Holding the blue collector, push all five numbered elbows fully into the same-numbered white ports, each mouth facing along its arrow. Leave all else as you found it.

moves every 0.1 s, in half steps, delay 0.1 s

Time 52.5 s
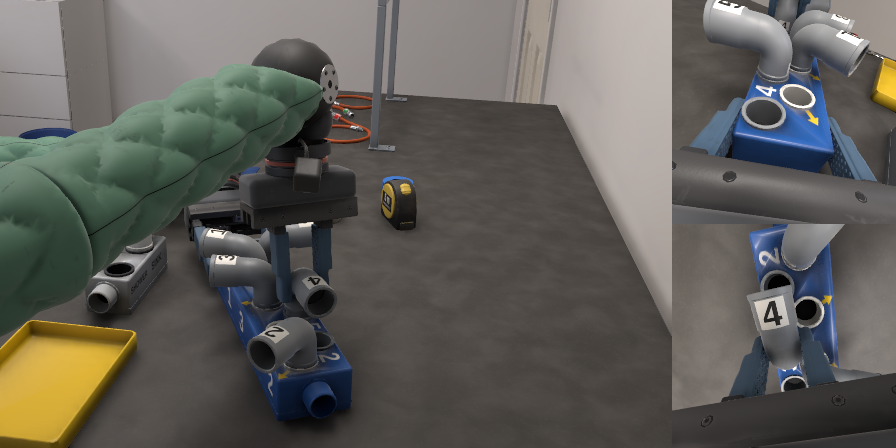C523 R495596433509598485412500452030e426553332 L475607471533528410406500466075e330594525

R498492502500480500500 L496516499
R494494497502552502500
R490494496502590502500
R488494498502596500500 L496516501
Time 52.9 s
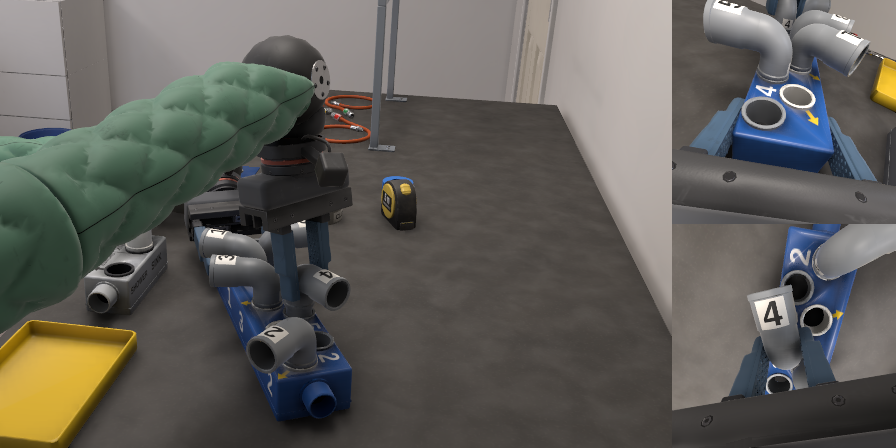C523 R495596433511598486421500439030e426552332 L475607471533528410406500466075e330594524

R488492500500598498500e512492528
R490488500500592500500e510490526
R494472501500556500500 L496514499502500500500
R496460501 L496510499
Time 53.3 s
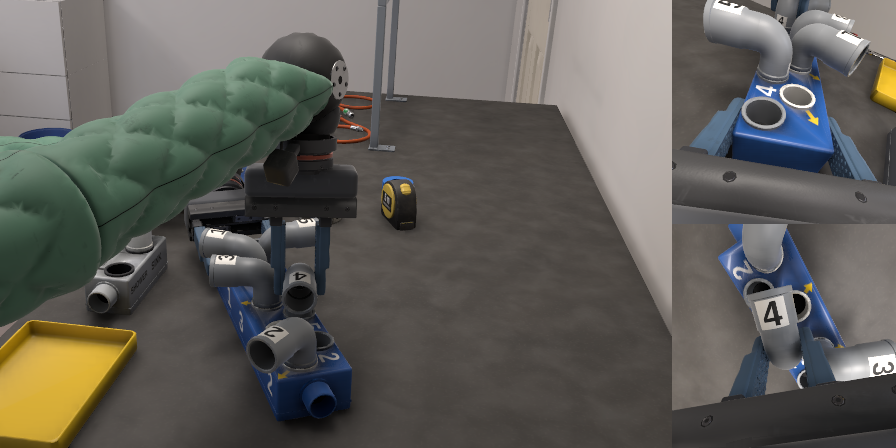C523 R493595432500598482400500502030e427551335 L475607471533528410406500466075e330594525

R496466501
R496486499
hold
hold
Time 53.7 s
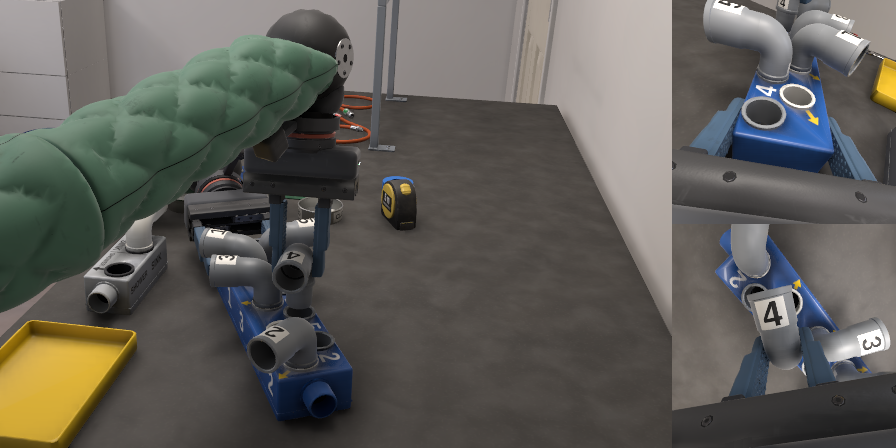C523 R493590433498598482401500511030e427550335 L475607471533528410406500466075e330595525

hold
R496464499500518500500 L496506499
R494434501500540500500 L496504499500500500500
R491426503500560500500
R489440506500574500500
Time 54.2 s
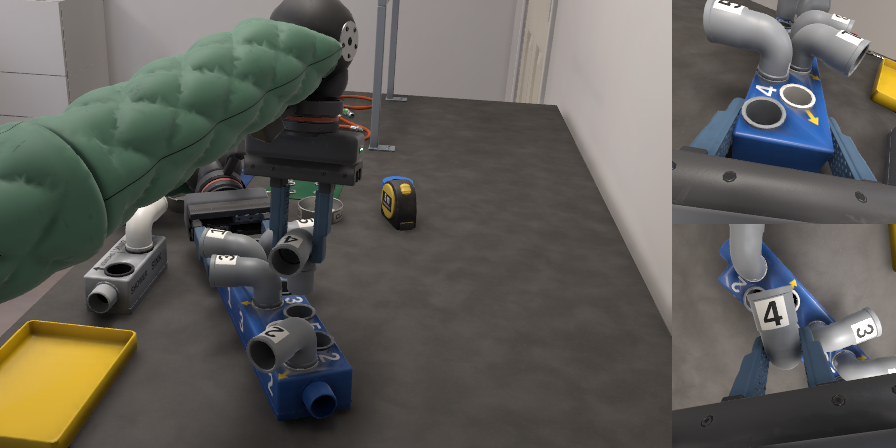C523 R493583433496598483403500525030e427548336 L475607471533528410406500466075e330595525

R478460523500588500500e508484526 L496502499
R467480543500596500500e509482530
R456492568500596500500e509474534
R450496585500594500500e508468538
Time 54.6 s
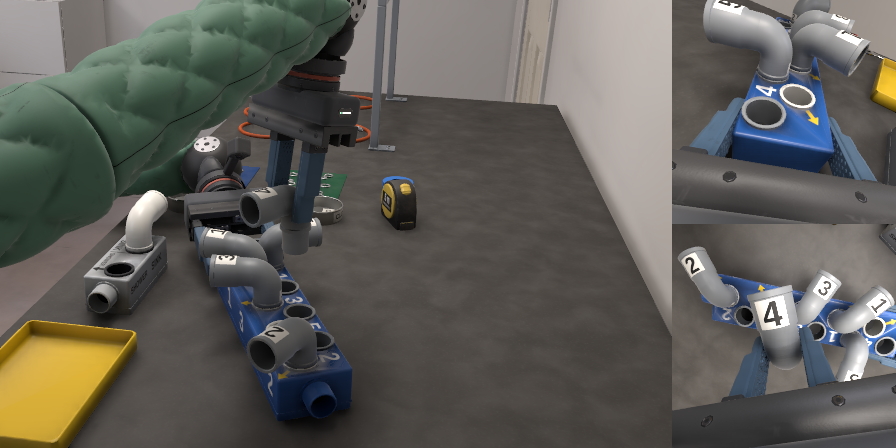C523 R489575438487598489436500577030e428545340 L475607471533528410406500466075e330594525

R444494596500596500500e509472542
R444496596502596500500e511484542
R451498591502594500500e510490538
R461502577502588500500e510494536
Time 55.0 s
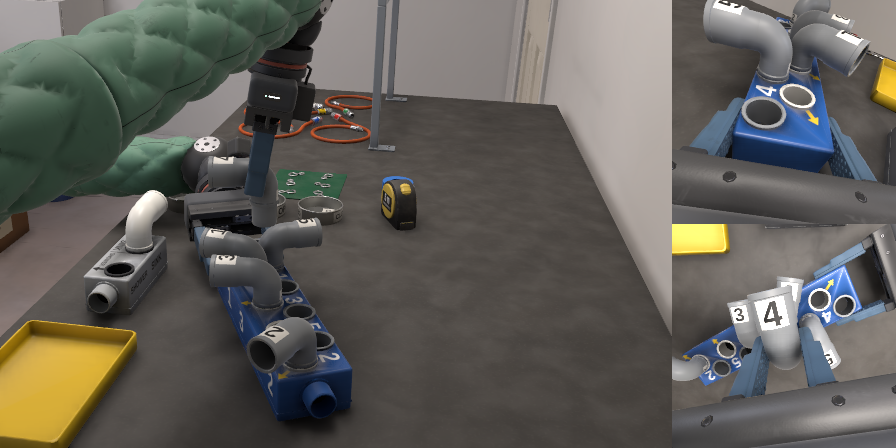C523 R478575457483598500501501600030e429539346 L475607471533528410406500466075e330594525

R468514560502582500500e508500526
R483538532502566500500
R496554512502544500500
R500554500500522500500
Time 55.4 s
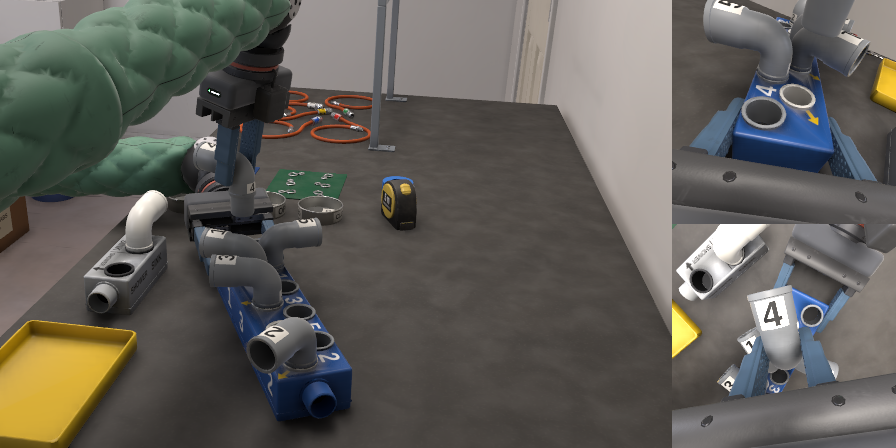C523 R472579470486598510556500583030e430538348 L475607471533528410406500466075e330595525

R498544500 L496502499
R498520500
R498504500
hold
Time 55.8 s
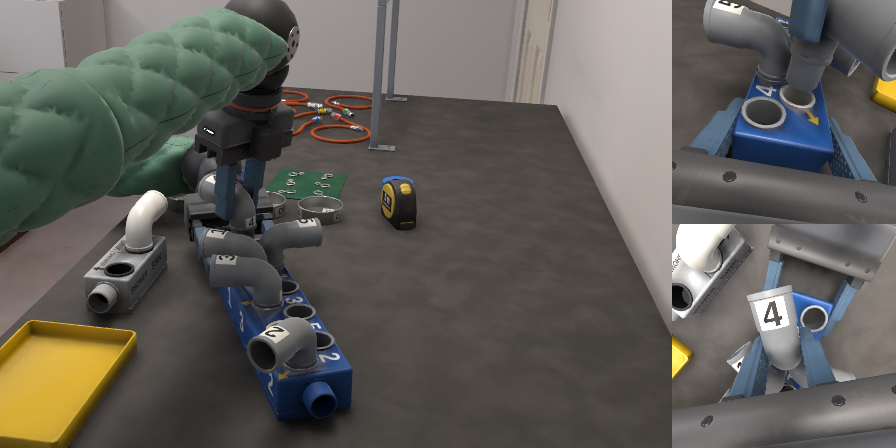C523 R472589470487598511564500577030e430542347 L475607471533528410406500466075e330595525

hold
hold
R496504499
R494510499502500502500
R494512499
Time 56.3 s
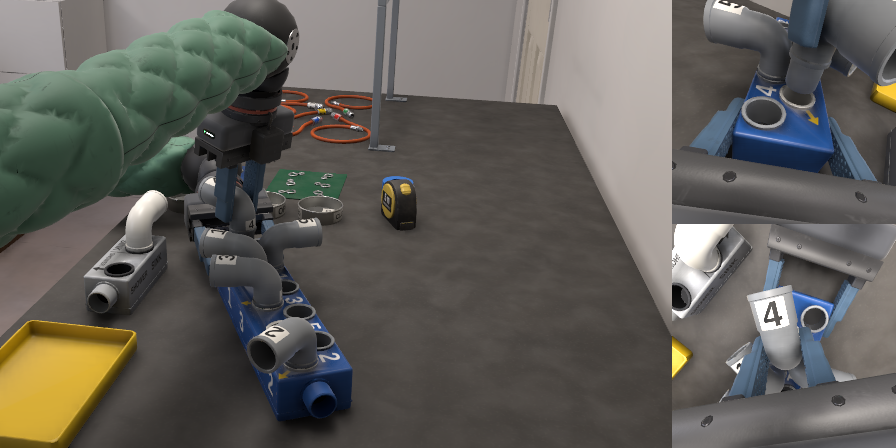C523 R472590470486598511564500577030e430542347 L475607471533528410406500466075e330595525

R496508499
R498508502
R498510502
R498516500
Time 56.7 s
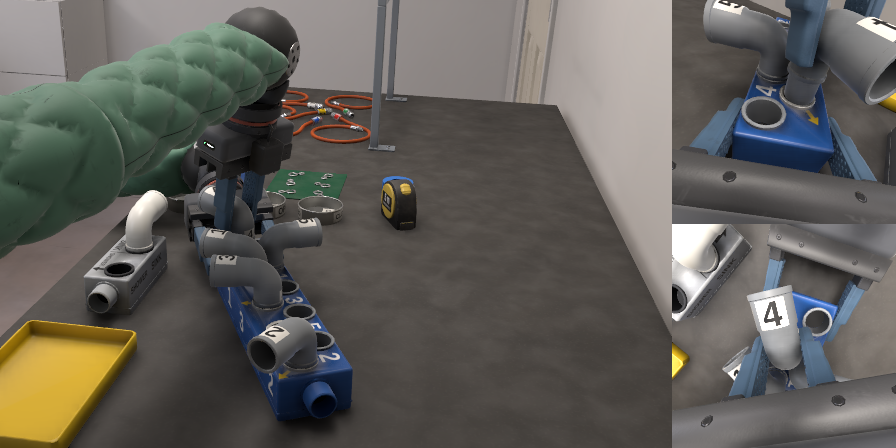C523 R472592470486598512564500577030e430543347 L475607471533528410406500466075e330595525

R496522499
R498526500e504506511
R498532500502500502500e504506511
R498528500
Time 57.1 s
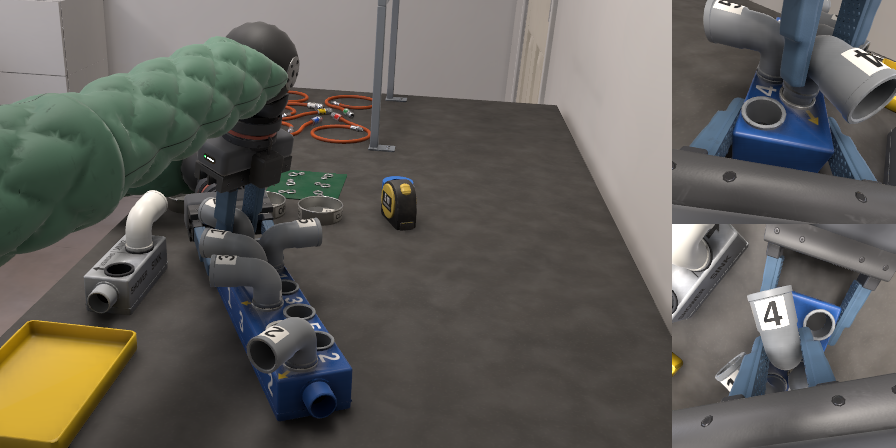C523 R472596470486598512564500577030e430544346 L475607471533528410406500466075e330595525

R498532500
R498526500
R498516500
R498506500498500500500
R498494500
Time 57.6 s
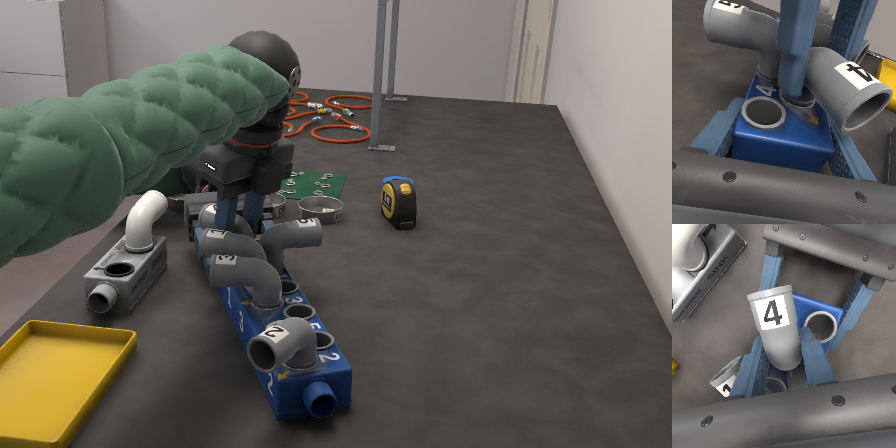C523 R472598470485598513564500577030e430544346 L475607471533528410406500466075e330594524

R496492499498500498500
hold
hold
R496492499498500500510
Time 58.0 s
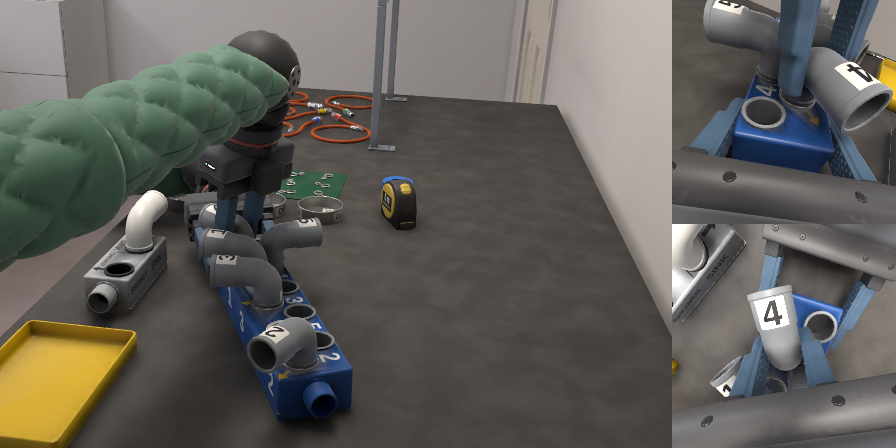C523 R472598470485598512564500577030e430544346 L475607471533528410406500466075e330595525

R496492499498498500504
hold
hold
R498494500500502500506
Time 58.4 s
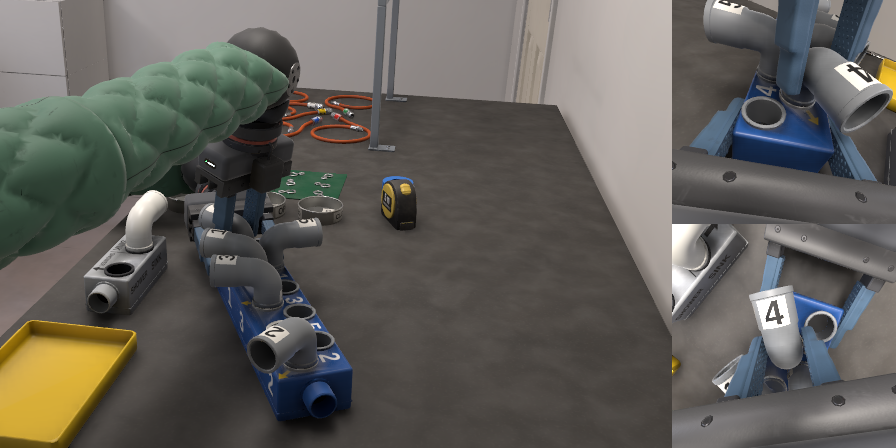C523 R472597470485598512564500577034e430544346 L475607471533528410406500466075e330595525

R498470500
R498444500500496500500
R496430497500480500500
R496434497500464498500
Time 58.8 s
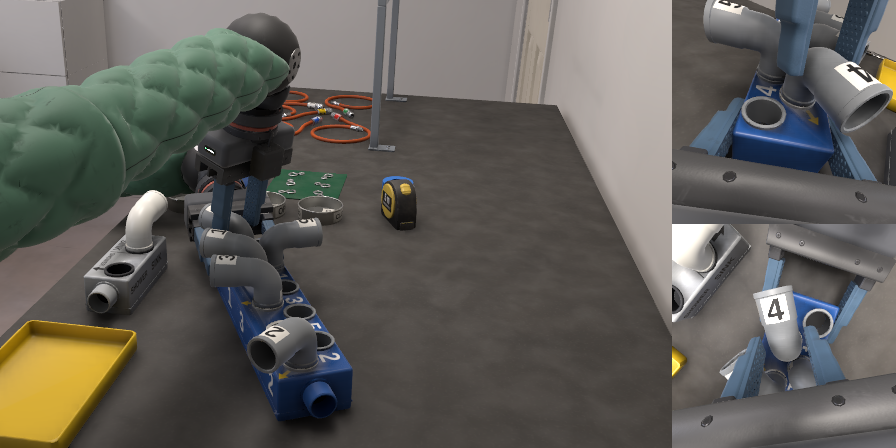C523 R472592470485598512563501578040e430543347 L475607471533528410406500466075e330595525

R497454495500444498500e505484529
R497476491498424500500e507492532
R500488488498408500500e510496538
R502494486500396500500e509498534
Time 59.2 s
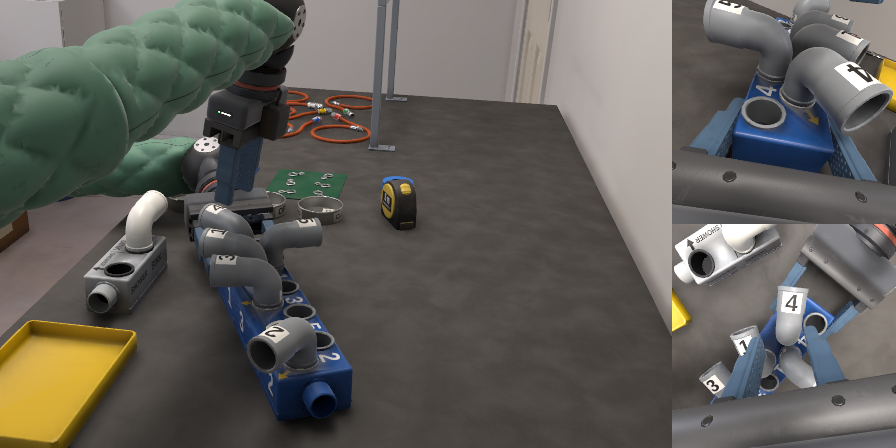C523 R472582469482598505528500596040e431539350 L475607471533528410406500466075e330595525

R507496485500390500500e509500534
R510498486500392498500e509502532
R512498488500390498500e506502525
R512496488500388498500e506502523
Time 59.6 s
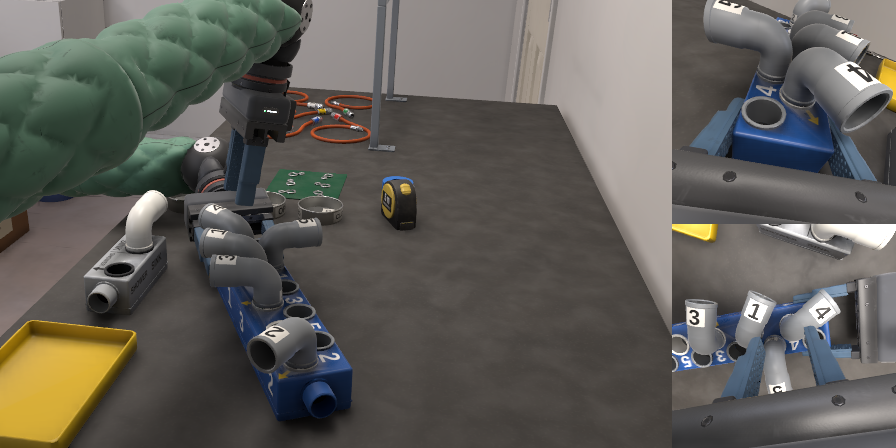C523 R474582466484598491453500588040e432539355 L475607471533528410406500466075e330595525

R514496490500392500500e505504519
R515496492500390500500e504502515
R515498494500390498500
R515496494500392498500
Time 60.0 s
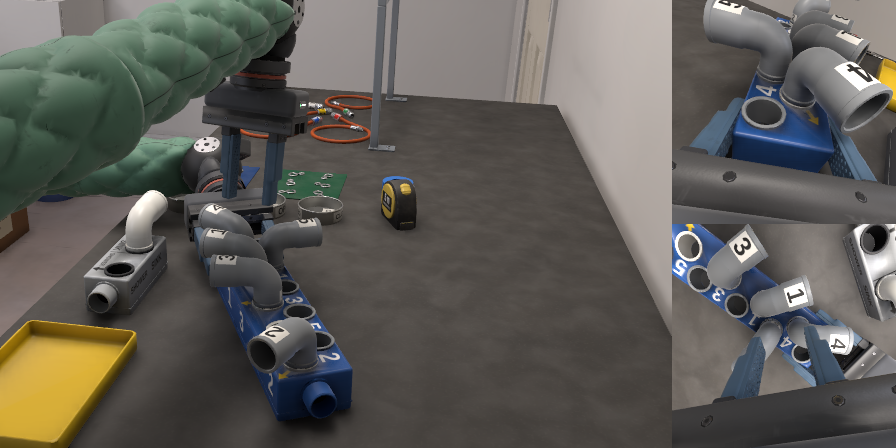C523 R477582464495598483403500525040e432538356 L475607471533528410406500466075e330595525

R515498496500392500500
R514498498500388500500e499508492
R514496500500388500500e498508488
R512496502500390500500e498508488
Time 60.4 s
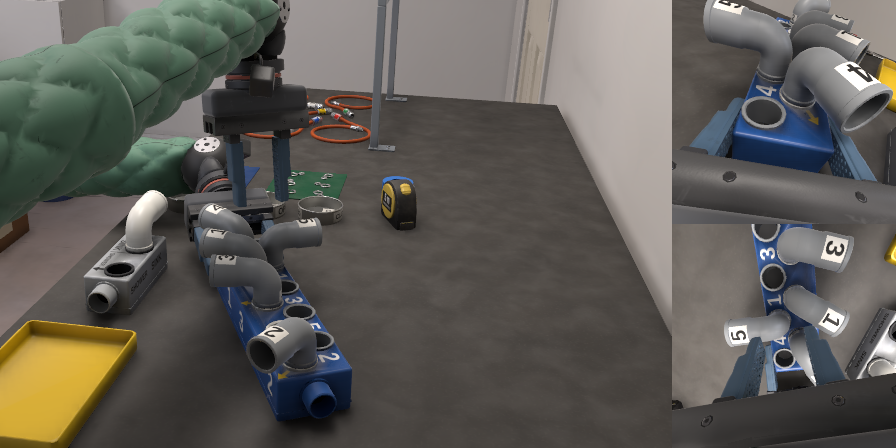C523 R481583463509598485415500448040e432540353 L475607471533528410406500466075e330595525

R510496504500392500500e498512486
R508496503500392500500e498514486
R506502503500400500500e498516486
R506508503502414500500
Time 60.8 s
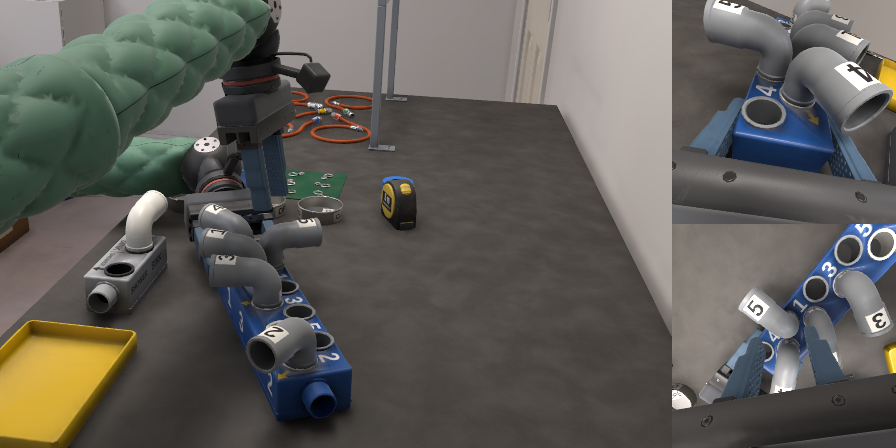C523 R484582464517599496479500402040e430542348 L475607471533528410406500466075e330595525

R504512503502432500500
R500514500500450498500
R498508502500472498500
R498500502
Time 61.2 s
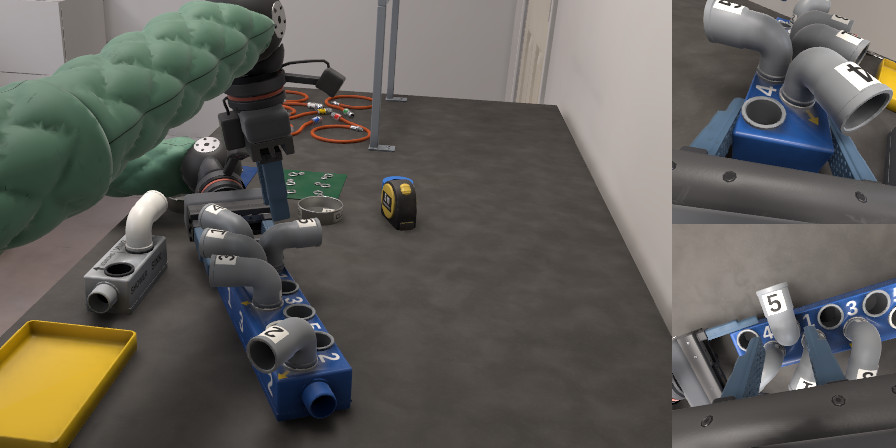C523 R485586464516598506530500405040e430545344 L475607471533528410406500466075e330595525

hold
hold
R496510499 L496504499502500500500
R496524499 L496508499
R498538500 L496510499
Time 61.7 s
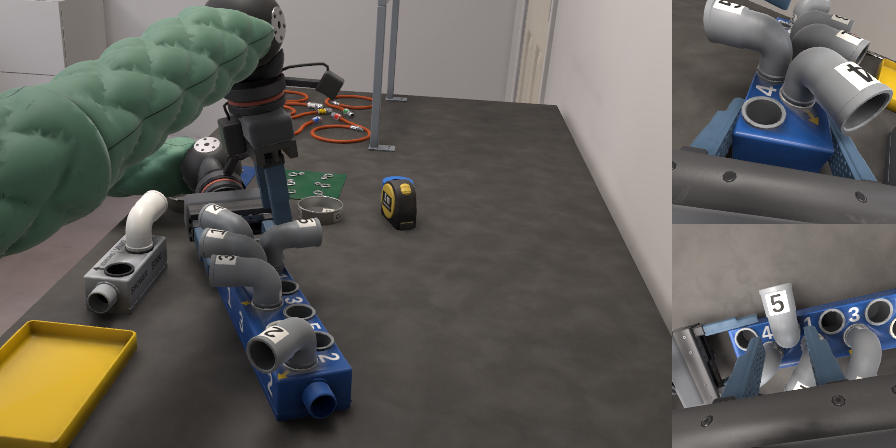C523 R485587464516598507534501406040e430546343 L475607471533528410406500466075e330595525

R498546500498500500500 L496514499504500501500
R498544500e504506511 L496516499
R498532500500500502460e504506511
R498514500e504506511
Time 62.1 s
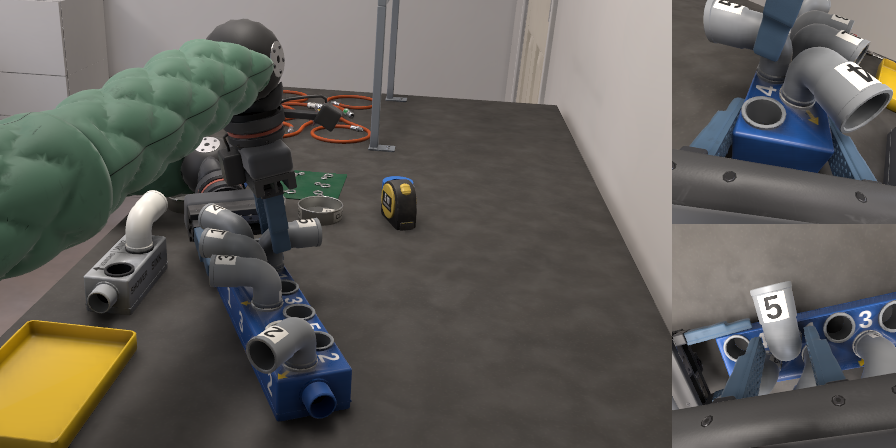C523 R485595464517598506534500406040e430548343 L475607471533528410406500466075e330595524

R498504500500500500500 L496518499
R498498500
R498496500500506500500
R498490498500540500500
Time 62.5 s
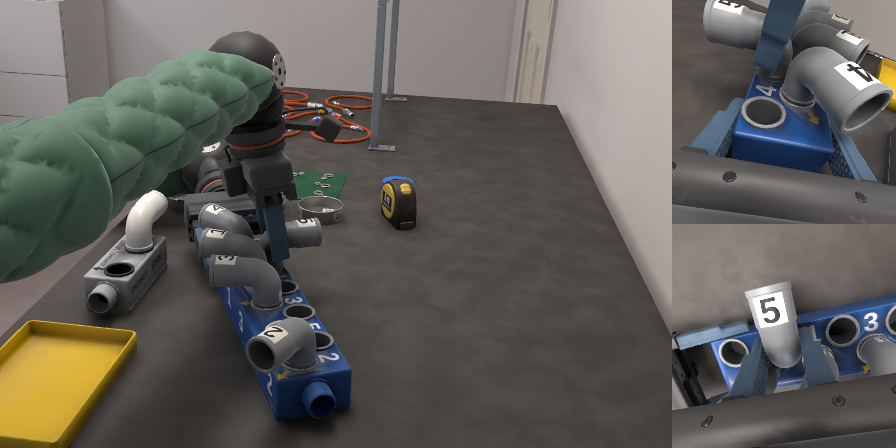C523 R485598464516599506534500406030e430548343 L475607471533528410406500466075e330595524

R499482496500564500500
R498480500500516500500
R497478504500448500500e500498500 L496516501
R495478505500412498500e497500491
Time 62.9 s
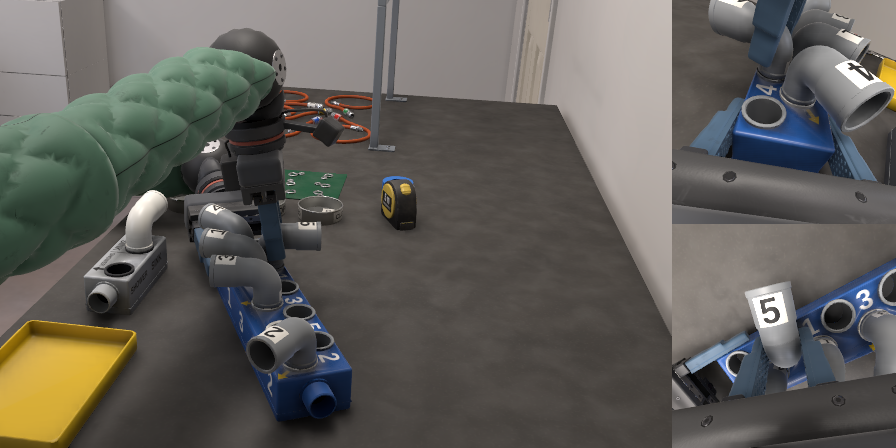C523 R485598464516599501512499401030e430548345 L475607471533528410406500466075e330595524

R495478505500416498500e499502496 L496516499
R496480501500480500500e503500509
R499480496500552500500e505496517
R499484494498588500500e508488528
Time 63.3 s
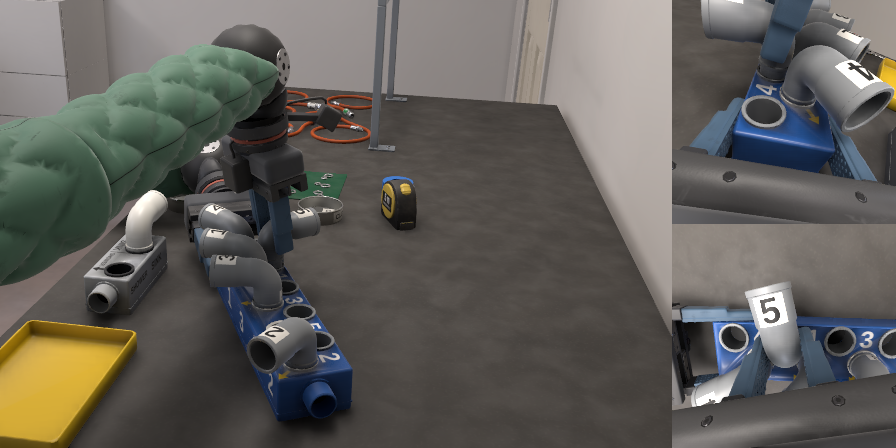C523 R485596464514599509553500415030e430548342 L475607471533528410406500466075e330595524

R499484494500588500500 L496514501
R499474496500558500500 L496512501
R498470498 L496510499
R498478500 L496508499502500500500
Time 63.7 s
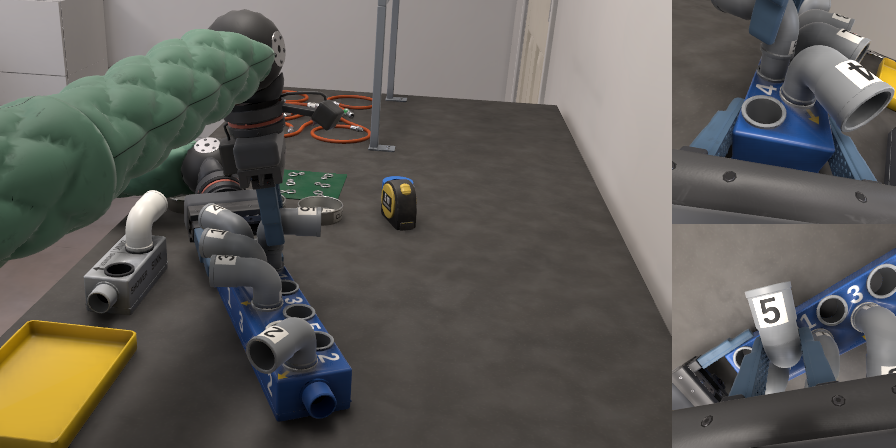C523 R485592463517599500500500400030e430545345 L475607471533528410406500466075e330595524

hold
hold
R496464497500516498500 L496506499
R496432497500536498500 L496502499
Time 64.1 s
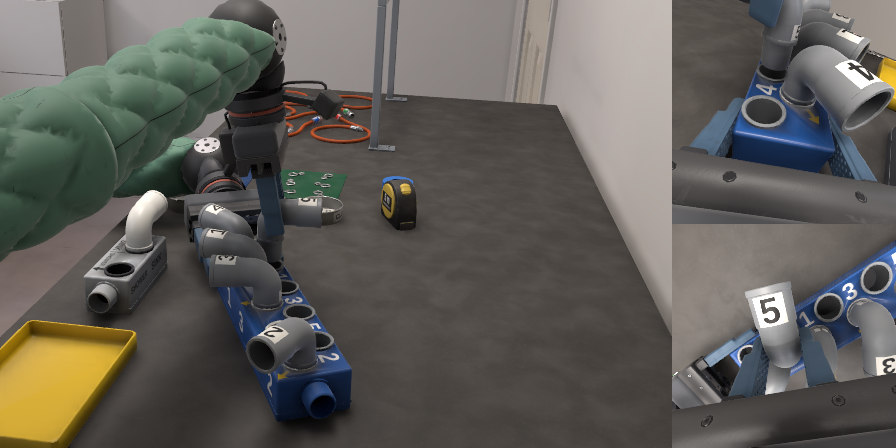C523 R485590463517599500499500400030e430545346 L475607471533528410406500466075e330595524

R494426497500554500500
R495440493500568500500e505474531 L496502501
R498460477500582500500e503482521 L496502501500500500500
R499478457500594500500e501494506
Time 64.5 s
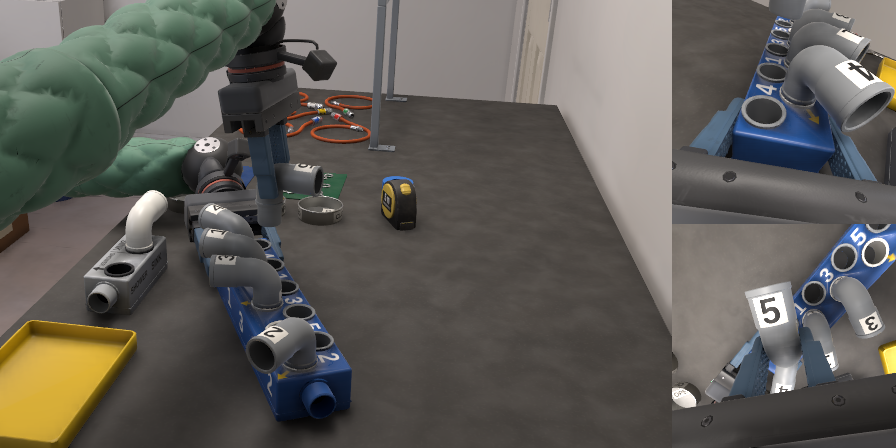C523 R485577462516599494463500407030e430540349 L475607471533528410406500466075e330595524

R503492436500600500500e498508488 L496502499
R505494422500598500500e493512470
R506496404500600500500e489518458
R507496398500602500500e486522451
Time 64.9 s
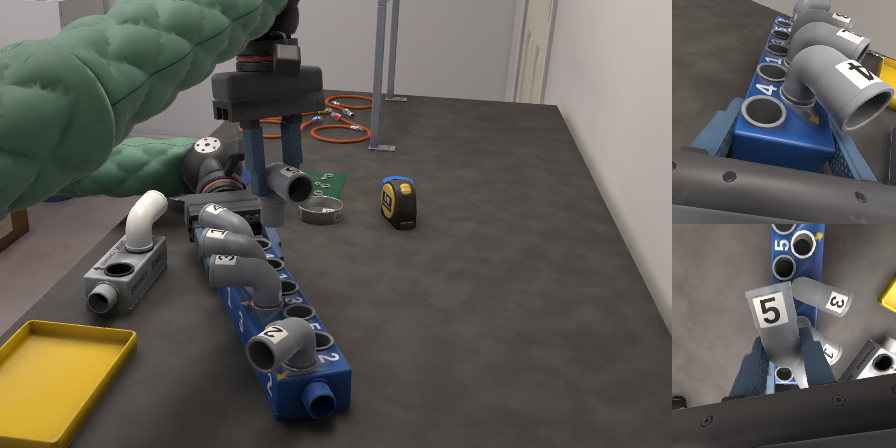C523 R486575452509599486416500446030e429540344 L475607471533528410406500466075e330595524

R506498404500602500500e487524455
R503498417500600500500e488518464
R502502438498590500500
R501508456498578500500 L496502501
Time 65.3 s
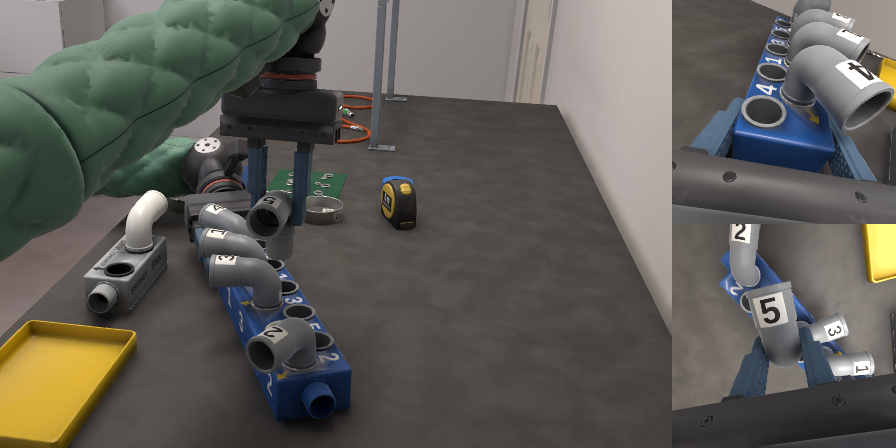C523 R488575430496599484403500526030e425545332 L475607471533528410406500466075e330595524

R498532477500560500500
R495554493500544500500
R496558499500524500500
R498544502500508500500
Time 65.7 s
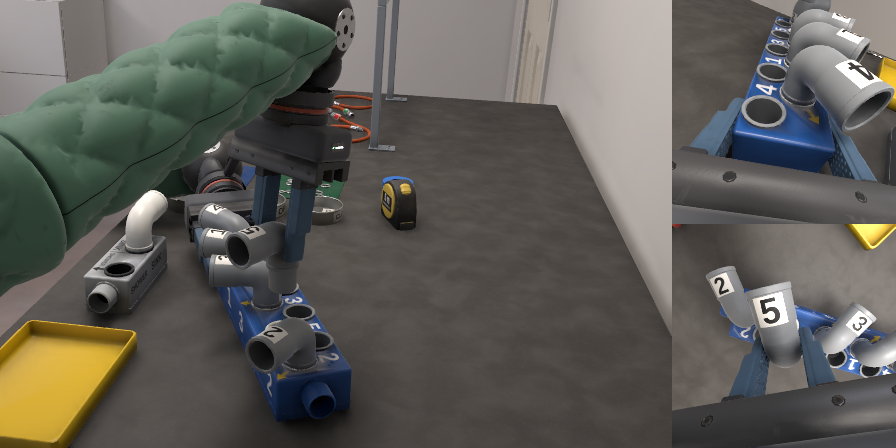C523 R488582424489599487425501567030e424549328 L475607471533528410406500466075e330595524

R498524502
hold
R496496499 L496502499
hold
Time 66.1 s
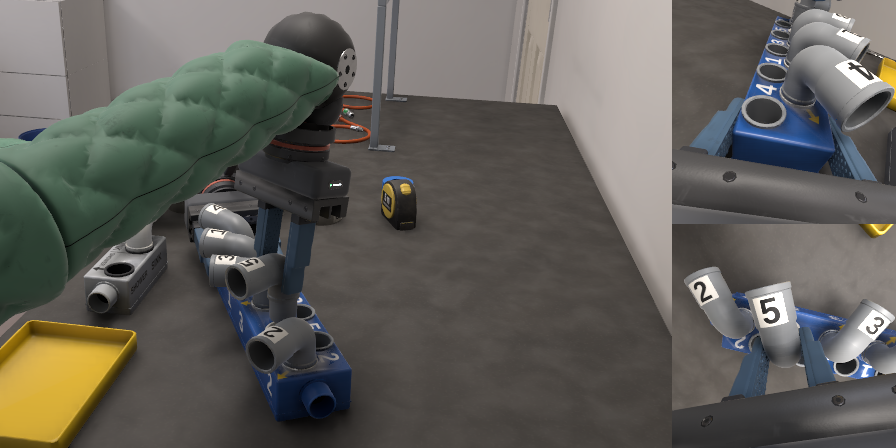C523 R488589424489599487428501569030e423550327 L475607471533528410406500466075e330595524

R496498499
R496504499
R496510499
R498512500500502500500
R498510500
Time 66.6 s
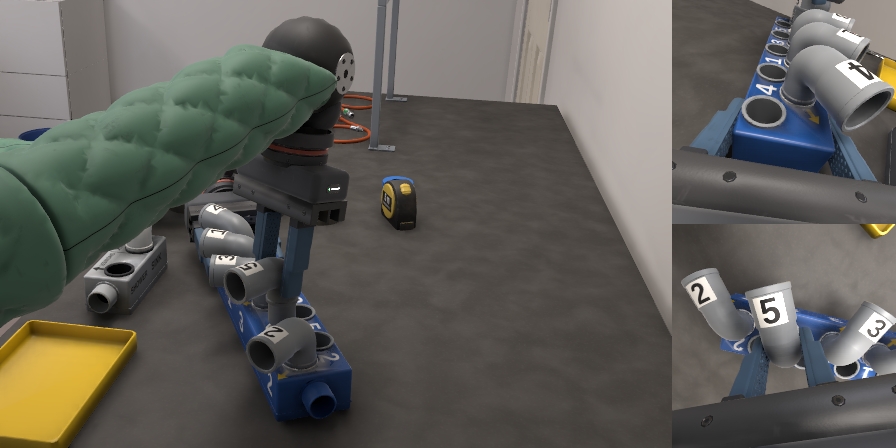C523 R488590424489599487428501569030e423551327 L475607471533528410406500466075e330595524

R498508500
R496510501
R496516499
R498522500
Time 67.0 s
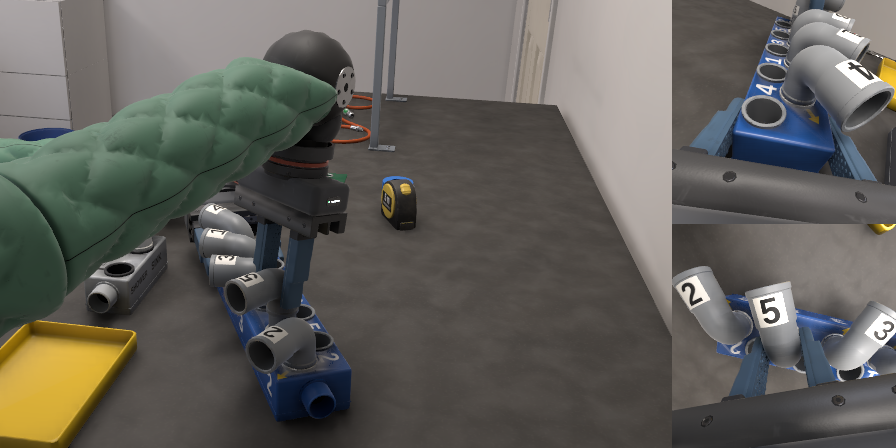C523 R488593424489599487428501570030e423552326 L475607471532528410406500466075e330595524

R498526500
R498532500
R498528500e506500511
R498530500
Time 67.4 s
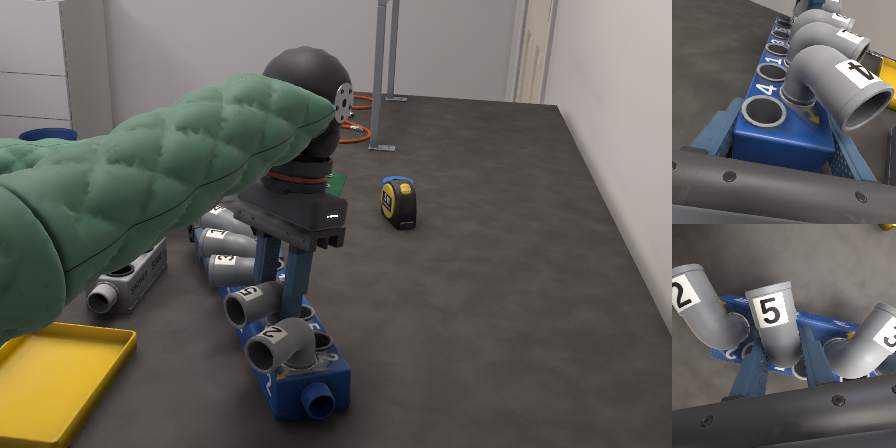C523 R488597424489599487428501570030e423553326 L475607471533528410406500466075e330595524

R498524500
R498516500
R498506500
R498494500
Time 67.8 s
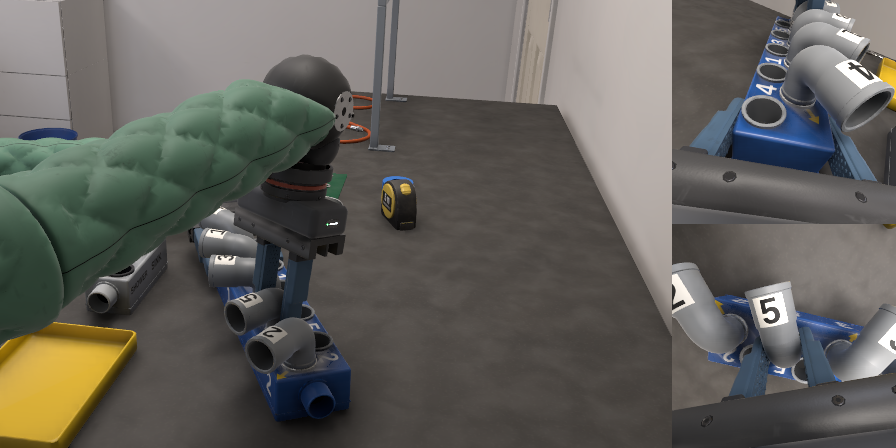C523 R488598424489599487428501570030e423552326 L475607471533528410406500466075e330595524

R498492500
hold
hold
hold
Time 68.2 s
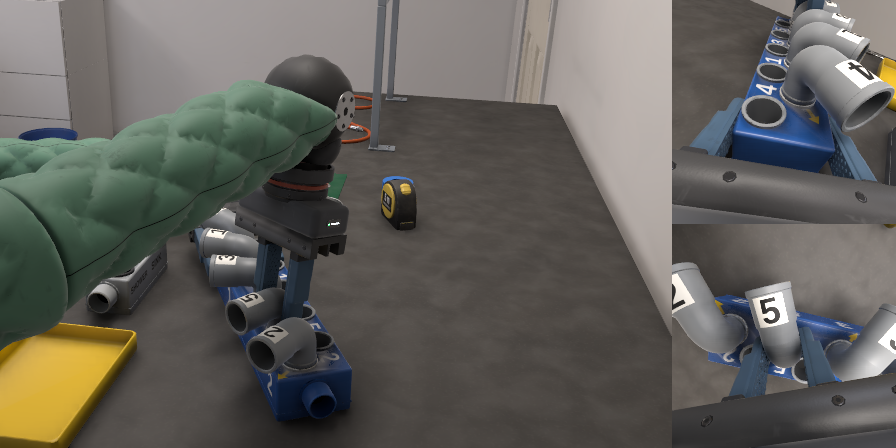C523 R488598424488599487428501570030e423552326 L475607471533528410406500466075e330595524

hold
R496494499 L496496499
R498496500 L496492499500500500515
R498498500
hold
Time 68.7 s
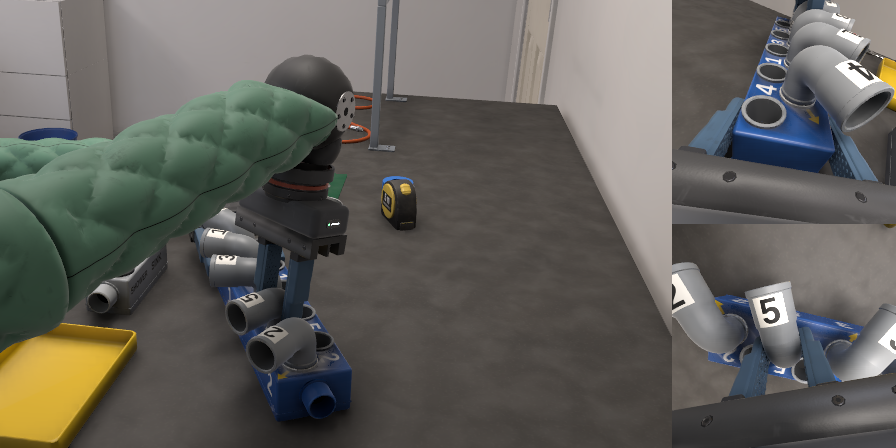C523 R488598424488599487428500570030e423552326 L476607471532528410406500466087e330595524

hold
L495496503
L492492513502500500500
L486486524504500501500
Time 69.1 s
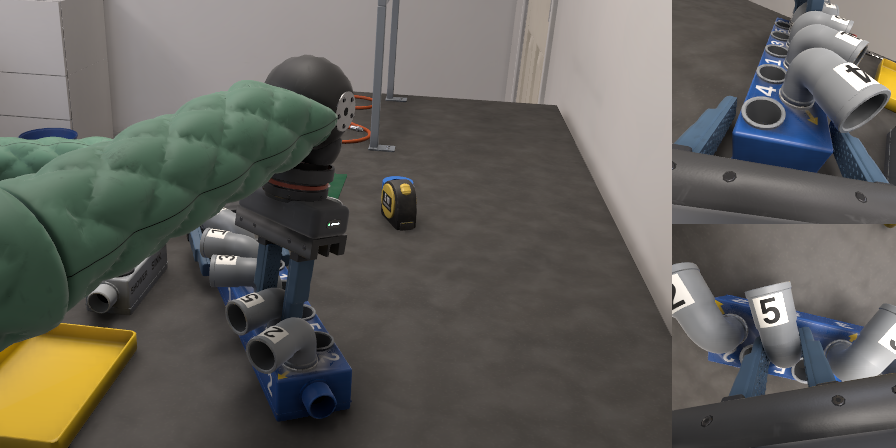C523 R488598424488599488429500570030e423552326 L475607472532528410406500466090e330594524

L482478536510500504500
L480474545513500504500
L477466555519500505500
L474462557521500508500e498442522
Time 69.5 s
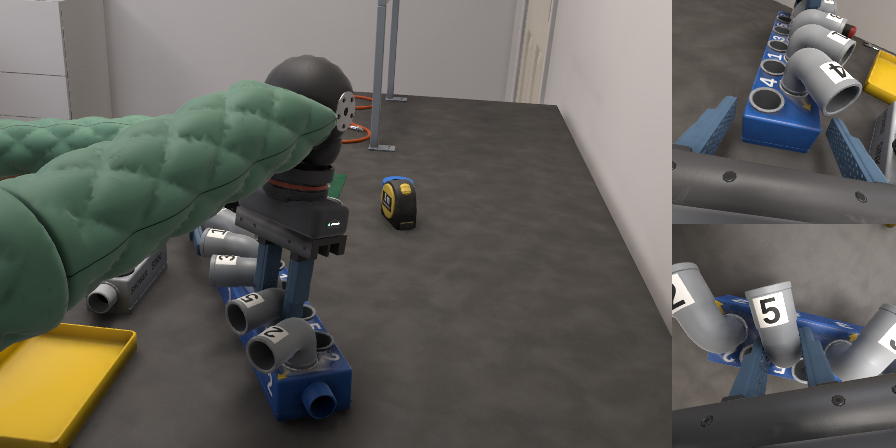C523 R488598424488599487428500570030e423552326 L472603480532536412406500466090e328591530

L474456559525500510500
L476456559525500510500
L476454557527500508500
R496496497 L477456555527500508500
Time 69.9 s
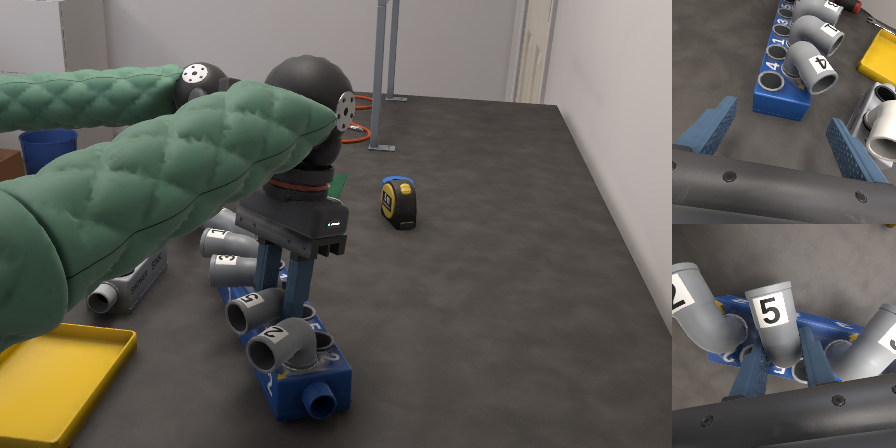C523 R488598424488599487428500570030e423553326 L468595493529553420406500466090e325578539

R492496489500504498500 L478458549525500508500
R486496475500510498500 L481464541521500508500
R478496460500516500500 L483468532517500507500
R472496451500520500500 L486476522513500504500
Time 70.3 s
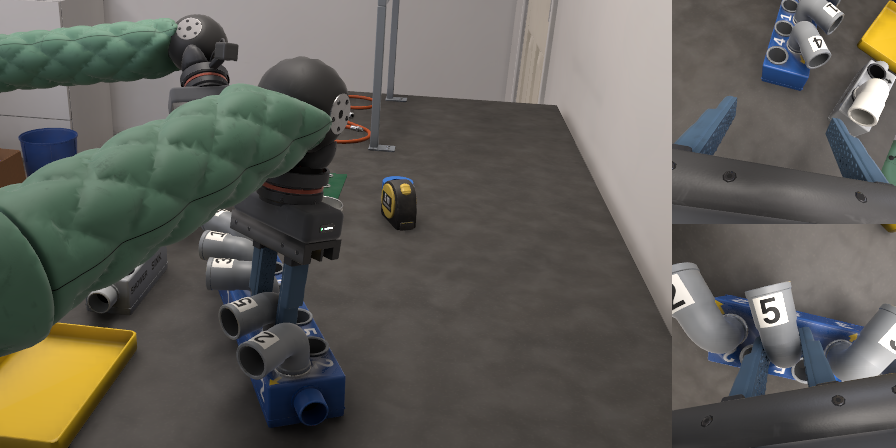C523 R487598422488599488431501572030e422554323 L464588502526566429406500466090e323566543

R470496448500520500500 L492486513
R471496453500520500500 L495492505504500501500
R476496460500518500500
R483498471500512500500
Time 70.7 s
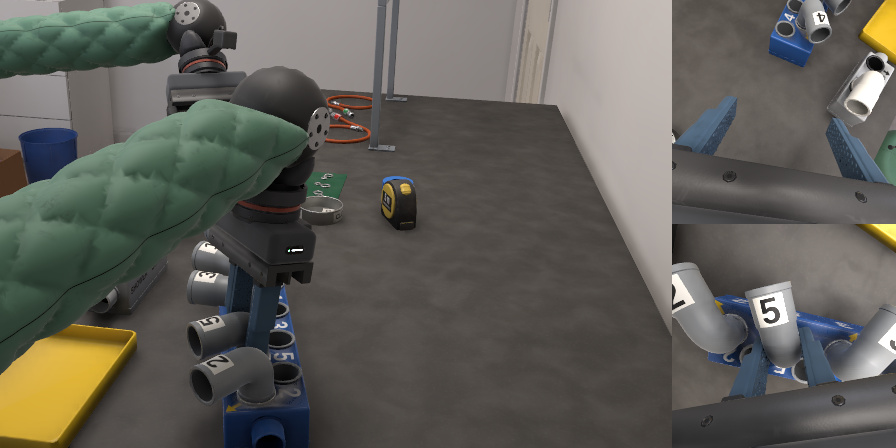C523 R481598410486599490444501583030e416558313 L463585505524571434406500466090e323562544

R488498484500506500500
hold
L496498499
hold
hold
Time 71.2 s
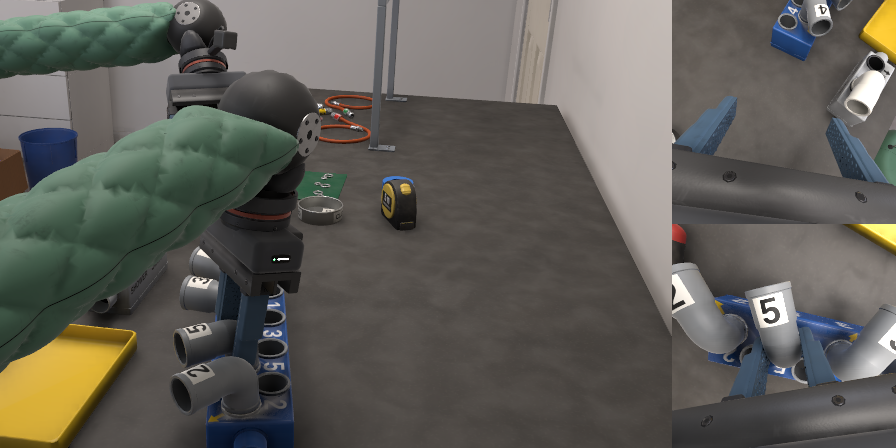C523 R479598407486599491447501585030e414560310 L463585505524571434406500466090e323561543

hold
R498498500500500500510
R498498500500500500504
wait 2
L496496499
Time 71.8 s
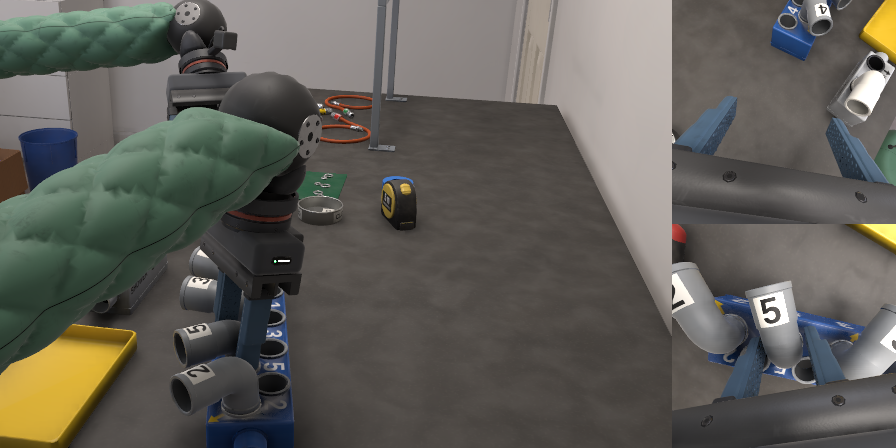C523 R480599407486599491447501585039e414560310 L463585505524571434406500466090e323561543

hold
R496484499500500500506
R496466499
R496454499
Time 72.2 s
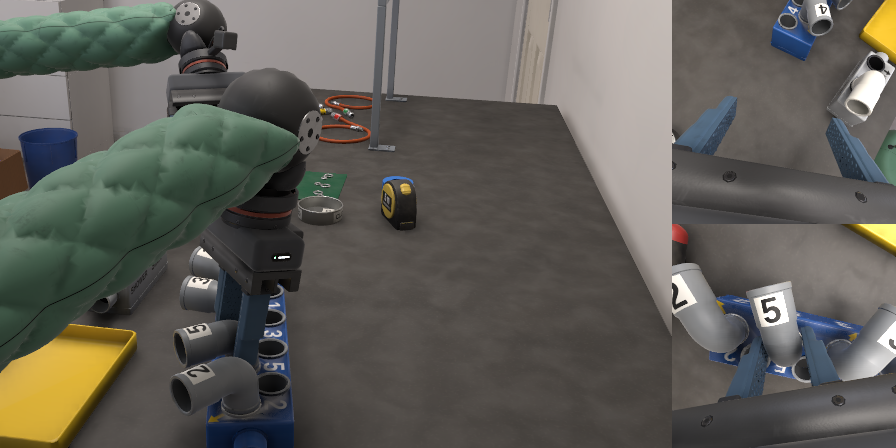C523 R480598407486599491447501585034e414560310 L463585505524571434406500466090e323561544

R496454499
R496448501503500494500
R495436503509500485500
R491420505514500476527
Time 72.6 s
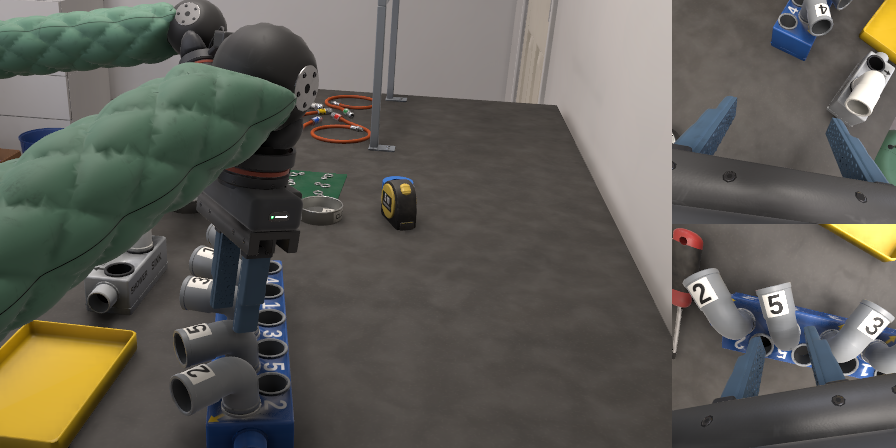C523 R479587407489599492447501585040e414559310 L463585505524571434406500466090e323561543

R481412507520502467500
R462422512525502458540
R437448516530502450540
R424476518530502450522e448552437 Le518504477
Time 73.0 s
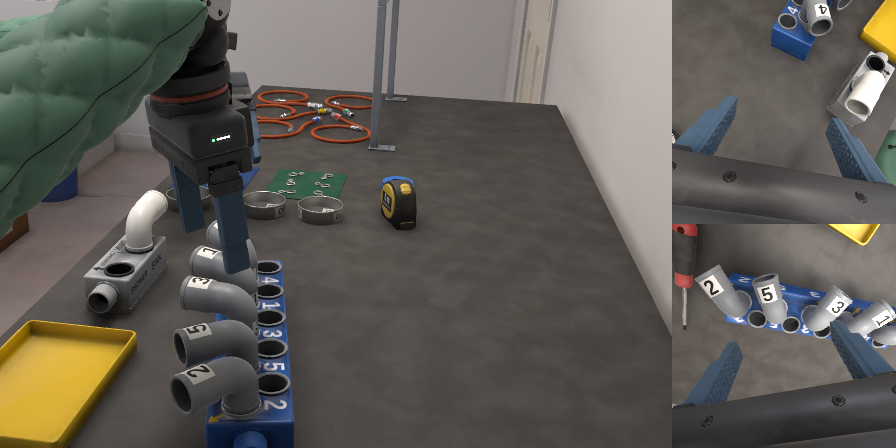C523 R474571409515598508448501586099e410561303 L463585505524571434406500466090e323561544

R426492516528502452500e446558445
R439494516525502461500
R455486513519500473500
R470486507513500482500
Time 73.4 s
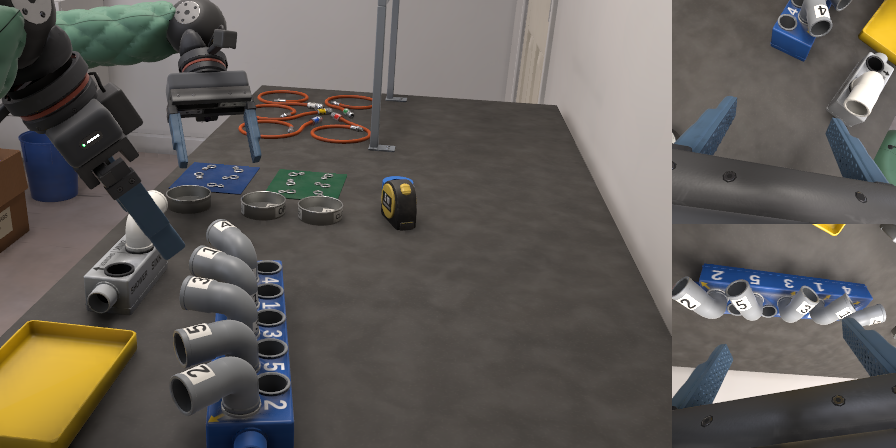C523 R460569413545585525450501587110e398572291 L463585505524571434406500466090e323561543

hold
R494496501
hold
L496496499
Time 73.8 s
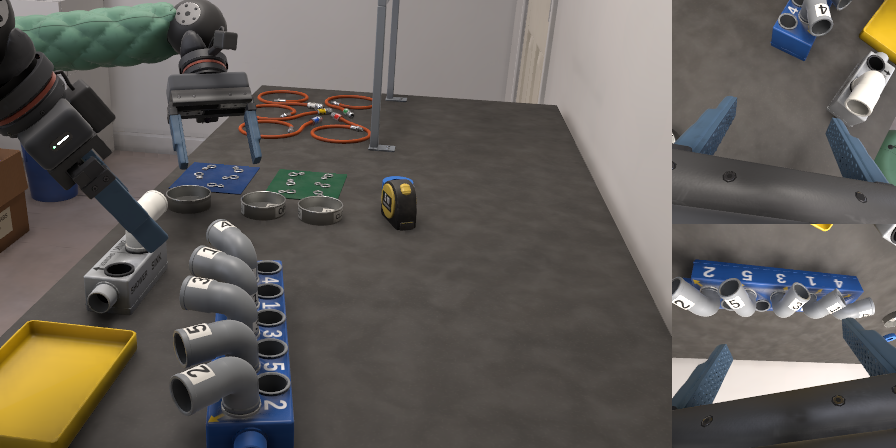C523 R458568413550582529450500587110e395575289 L463585505524571434406500466090e323561543

hold
hold
R496496499
hold
